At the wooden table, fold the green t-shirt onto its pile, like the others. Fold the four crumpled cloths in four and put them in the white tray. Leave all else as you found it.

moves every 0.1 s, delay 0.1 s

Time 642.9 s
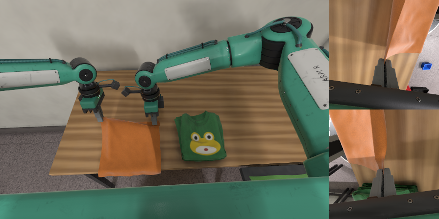C555 R490641336506597476496525597002e572555337 L436638337502597476503476403002e364553300 E497554

R500500523505500500500e496500501 L499500524505500500500
R499500523505500501500e495500501 L500501524505500500500
R499500523505500501500e495500501 L499501523505500500500
R500500522505500500500e496498500 L500500522505500501500
R500500519505500500500 L500499519505500501500
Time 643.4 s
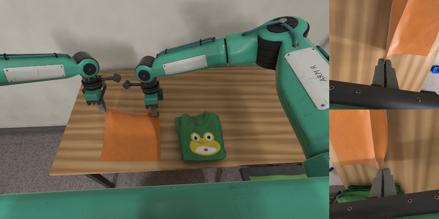C555 R490642348506598484496517599002e570554337 L435639350502599484503484401002e367554304 E497554

R500499515504500500500 L500499516504500500500
R501499511504500501500 L500498512504500500500
R501499507505500501500 L500499507504500500500
L501499503504500500500
R501499500
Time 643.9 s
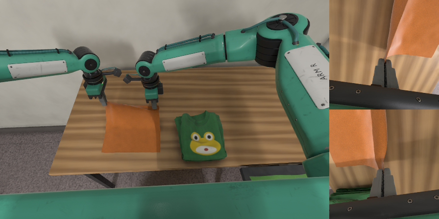C555 R489641355506599491496509600002e570553337 L435638357501600491503490400002e367553304 E497554

hold
hold
hold
R501499497502500500500 L501499495502500501500
R501499494504500500500 L501498491504500501500
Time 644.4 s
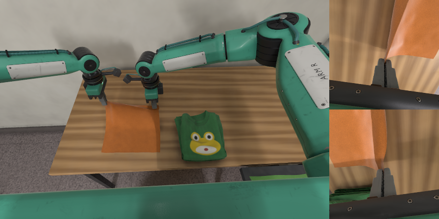C555 R490641355506600492496508600002e570552337 L435639357501600492503492400002e367553304 E497554

R501499489505500500500 L502498486505500500500
R501498486505500500500 L502498482505500500500e493498492
R502499483505500500500e501493500 L502498479505500500500e492496490
R502499482505500500500e500493500 L502498477504500500500
R502499482505500501500e499494500 L502498477504500500500
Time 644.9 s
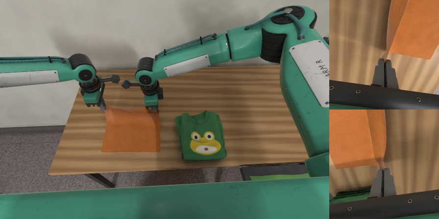C555 R490642348506600501496499600002e571549337 L435638348501600501503501400002e362552299 E497554

R502500482505500501500e499497500 L502500477505500501500
R502501483505500500500e498497500 L501502479506500501500
R502503483505500500500e496497500 L502503480508500500500
R502508483506500500500 L501508479509500500500
R501509483506500501500 L501510480509500501500
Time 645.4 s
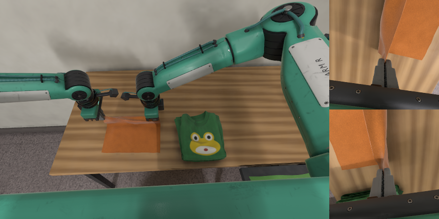C555 R490644340505599511496489599002e570547337 L435640337500599514503514401002e357553292 E497554

R501512482506500501500 L502513481509500501500
R501514483506499500500 L502514481509500500500
R501514484506499500500 L501514482509500500500
R501512485506500500500 L501514483509500501500
R501511486505500501500 L502513484508500501500
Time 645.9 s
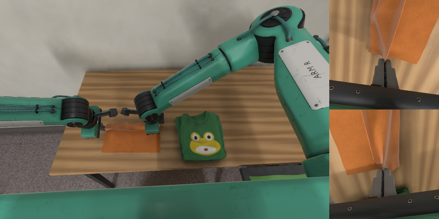C555 R490651331505598522496479598002e566551338 L436648328500596530503530405002e354560288 E497554

R502511486504500500500 L502513484506500500500
R502512486504500500500 L502514484506500500500
R501512486504500500500e490508501 L501515484506500500500
R501512487503500501500e490508500 L501515484506500500500
R501511488503500501500 L501515485506500501500
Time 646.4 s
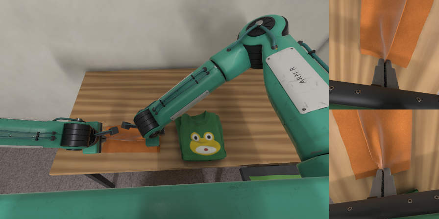C555 R490657325504596528496472596002e561555338 L436656321500592540504540408002e353568285 E497554

R502510489504500500500 L501514487506500501500e503514500
R502507491504500500500 L502510490506500500500e502510499
R501505493503500500500 L501508492506500500500
R501504495503500500500 L501505494505500501500
R501502497 L500502497503500501500
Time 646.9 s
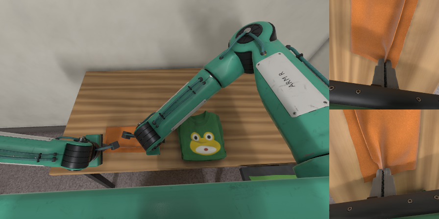C555 R491661321504594534496467594002e557559338 L436661316499587549504549413002e353574284 E497554

hold
hold
L501499499
R501499499500500500510 L501499499501500500510
R501499498500500500509 L501499499501500500508
R501498497501500500512 L501499498500500500506
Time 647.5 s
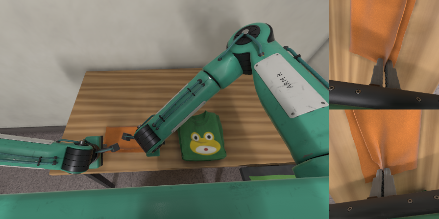C555 R491662321504594534496466594012e557559338 L436662316499586550503550414012e353575284 E497554

R501498495
R501497494500500500510 L501498498500500500505
R501496494 L501496497499500500500
R501494494 L501494496498500500500
R501492493499500500500 L501492495496500500500
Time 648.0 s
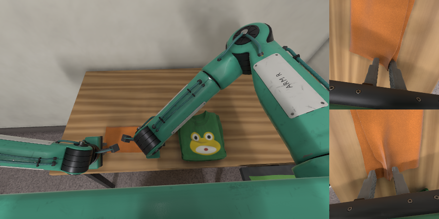C555 R491660318505594534496466594032e556559338 L436661315499587549504549413020e353574283 E497554

R501490493498500500500 L501490494494500500500
R501488493497500500500 L500489494493500500500
R500486494497500500504 L500488495493500500504
R500485495496500500500 L499487496493500500500
R500486496497501500500 L499486497493500499500
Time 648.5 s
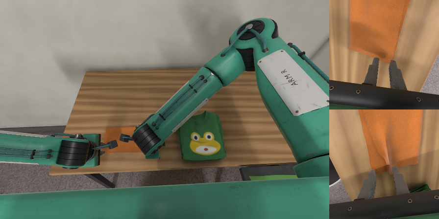C555 R491655315505595530496470595036e558555338 L436656313499592539503539408024e351569283 E497554

R500487498497507502500 L498486498494501496500
R500487499497514504505 L496485500495502492500
R499486501497517505500 L493483504495502491500
R498487501498517505500 L491482506496502491503
R498487502498518505500e509498500 L489482508496503490500e492492483
